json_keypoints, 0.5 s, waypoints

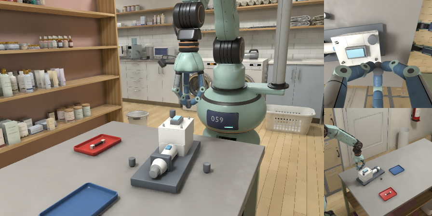R 419 -10 966, 0 -1 -100, -88 47 -1, 14, tips 0 -15 145, 13 8 146, -13 7 145. Base. Camera 1120 284 1145, -85 -47 -26, -48 88 -3
{"arm": {"points": [418.6, -8.6, 1086.1, 433.9, -17.7, 966.2, 403.8, -1.9, 966.0], "thumb": [0.0, -14.6, 145.3], "index": [13.2, 7.6, 145.6], "middle": [-13.3, 7.3, 145.2]}, "base": [0.0, 0.0, 0.000]}

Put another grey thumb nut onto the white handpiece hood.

{"arm": {"points": [421.5, -4.8, 1071.6, 431.6, -7.8, 951.7, 412.4, -2.3, 951.6], "thumb": [0.0, -4.1, 139.8], "index": [-1.8, -0.8, 136.6], "middle": [1.3, -0.7, 136.5]}, "base": [0.0, -0.2, 0.000]}
